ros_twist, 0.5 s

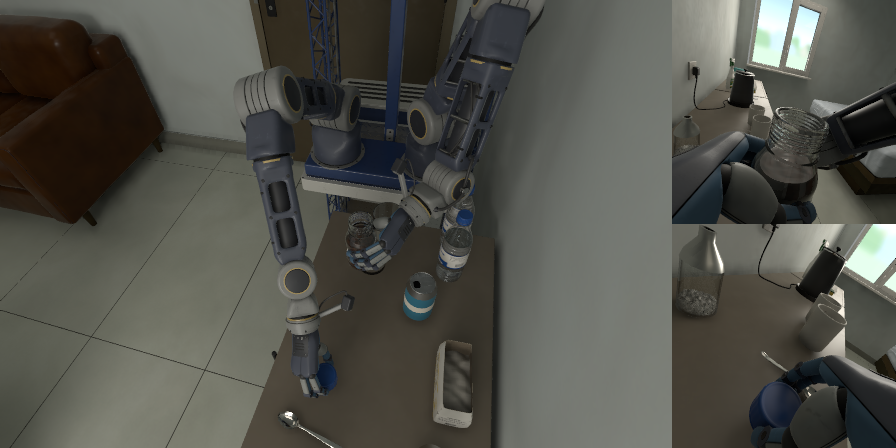R 826 14 52, 0 33 -94, 100 -1 0, 40, tips 12 14 104, 20 66 105, 4 68 105, -8 35 48. L 626 27 227, 15 -87 -46, -99 -17 0, 37, tips 13 -15 104, 18 -63 105, 4 -66 105, -10 -71 102. Camera 1054 145 804, -62 -22 -76, -27 96 -6

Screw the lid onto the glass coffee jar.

right_twist: {linear: {x: -0.073, y: -0.061, z: 0.146}, angular: {x: 0.00, y: 0.00, z: 0.99}}
right_gripper: {position: 0.025}
right_thumb: {thumb_x: 0.000, thumb_y: 0.000, thumb_z: 0.000}
right_index: {index_x: 0.000, index_y: 0.000, index_z: 0.000}
right_middle: {middle_x: 0.000, middle_y: 0.000, middle_z: 0.000}
right_ring: {ring_x: 0.000, ring_y: 0.000, ring_z: 0.000}
left_twist: {linear: {x: 0.000, y: -0.001, z: -0.001}, angular: {x: 0.00, y: 0.00, z: 0.00}}
left_gripper: {position: 0.022}
left_thumb: {thumb_x: 0.000, thumb_y: 0.000, thumb_z: 0.000}
left_index: {index_x: 0.000, index_y: 0.000, index_z: 0.000}
left_middle: {middle_x: 0.000, middle_y: 0.000, middle_z: 0.000}
left_ring: {ring_x: 0.000, ring_y: 0.000, ring_z: 0.000}
